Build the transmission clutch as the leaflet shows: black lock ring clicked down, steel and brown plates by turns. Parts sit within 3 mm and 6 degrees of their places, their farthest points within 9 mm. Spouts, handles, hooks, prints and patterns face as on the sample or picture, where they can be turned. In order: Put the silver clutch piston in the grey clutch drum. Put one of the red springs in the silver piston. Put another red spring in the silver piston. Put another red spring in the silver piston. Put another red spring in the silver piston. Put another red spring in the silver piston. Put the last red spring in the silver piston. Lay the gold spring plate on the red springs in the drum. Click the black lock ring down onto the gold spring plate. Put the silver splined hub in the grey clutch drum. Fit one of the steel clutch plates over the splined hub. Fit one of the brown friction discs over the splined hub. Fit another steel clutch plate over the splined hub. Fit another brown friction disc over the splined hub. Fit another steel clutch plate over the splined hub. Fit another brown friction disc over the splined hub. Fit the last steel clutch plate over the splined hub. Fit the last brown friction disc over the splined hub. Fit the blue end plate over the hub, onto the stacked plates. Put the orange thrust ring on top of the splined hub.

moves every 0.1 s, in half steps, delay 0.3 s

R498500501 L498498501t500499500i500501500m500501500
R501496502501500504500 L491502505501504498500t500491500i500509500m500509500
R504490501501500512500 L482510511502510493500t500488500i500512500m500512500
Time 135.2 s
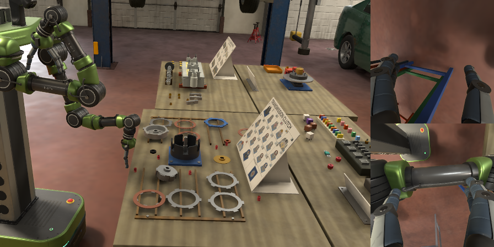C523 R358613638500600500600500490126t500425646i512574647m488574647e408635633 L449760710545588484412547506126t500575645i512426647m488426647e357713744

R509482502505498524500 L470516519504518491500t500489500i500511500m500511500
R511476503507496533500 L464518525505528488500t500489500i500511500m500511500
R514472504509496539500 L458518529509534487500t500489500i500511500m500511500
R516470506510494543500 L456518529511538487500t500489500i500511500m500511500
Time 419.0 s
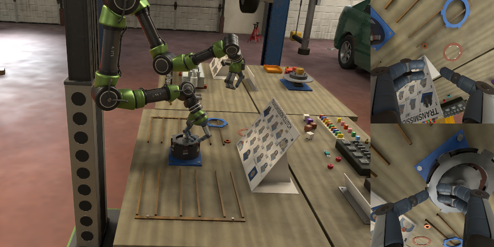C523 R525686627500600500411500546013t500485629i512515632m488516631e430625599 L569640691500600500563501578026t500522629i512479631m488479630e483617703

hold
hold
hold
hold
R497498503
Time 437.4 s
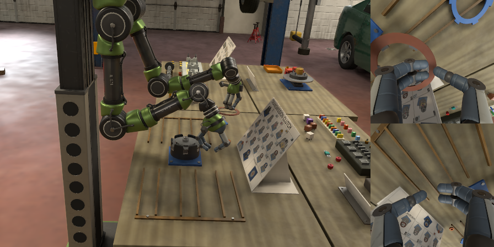C523 R537665573500600500412500547019t500482630i512517631m488518631e443643576 L569664687500600500562500579007t500510629i512485631m488487631e477636682

hold
hold
L488500489500504500500
L474504476500508500500
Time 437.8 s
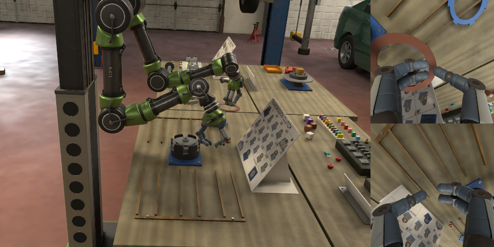C523 R537662573500600500412500547019t500482630i512517631m488518631e442638576 L569661687500600500562500579007t500510629i512485631m488487631e477632682

L454512457500512500500
R496498499 L438516443500516500500
L423522428500518500500
L414524419500522500500
L411526413498524501500
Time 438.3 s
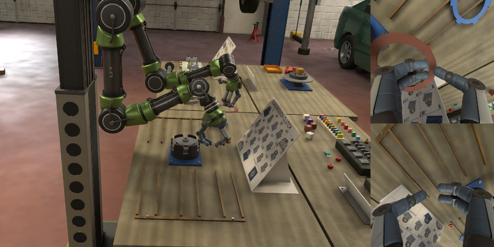C523 R538662573500600500412500547019t500482630i512517631m488518631e442638576 L566662683500600500565500576007t500510629i512485631m488487631e473633682

L411526413498524501500
L411528413498524501500
L409528414498522501500
L409530414498524501500
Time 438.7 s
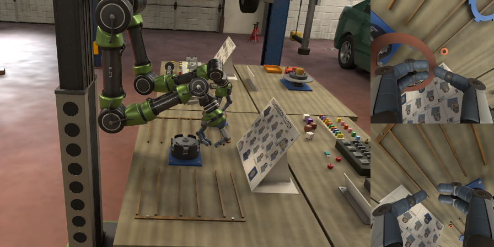C523 R537662572500600500412500547019t500482630i512517631m488518631e442638576 L553666670500600501574499568007t500510629i512485631m488487631e460636681

L411530415498522501500t500485490i500514491m500513492
L420532423500522500500
L431532434500518500500
L451530454499514502500
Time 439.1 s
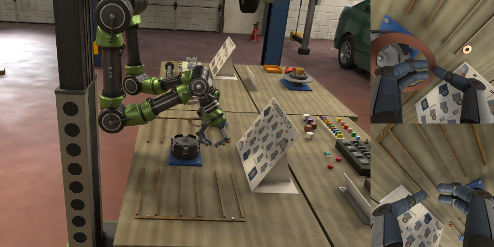C523 R537662572500600500412500547019t500482630i512517631m488518631e442638576 L537671655500600500582500557007t500510629i512485631m488487631e448638683

L469526471499510502500
L483518486
hold
hold
